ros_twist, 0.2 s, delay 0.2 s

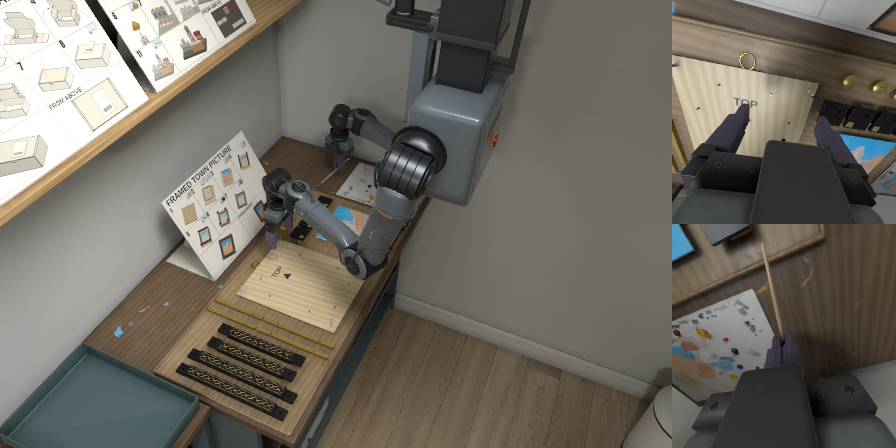R 466 -352 74, 0 1 -100, 99 -17 0, 5. L 463 92 103, 0 0 -100, 0 -100 0, 94. Base. Camera -240 1229 1370, 30 -67 -68, -90 -43 2

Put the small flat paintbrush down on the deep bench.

right_twist: {linear: {x: 0.091, y: -0.064, z: -0.010}, angular: {x: 0.01, y: -0.03, z: 0.71}}
right_gripper: {position: 0.000}
left_twist: {linear: {x: 0.000, y: 0.000, z: 0.000}, angular: {x: 0.00, y: 0.00, z: 0.00}}
left_gripper: {position: 0.094}
cmd_vel: {linear: {x: 0.000, y: 0.000}, angular: {z: 0.00}}
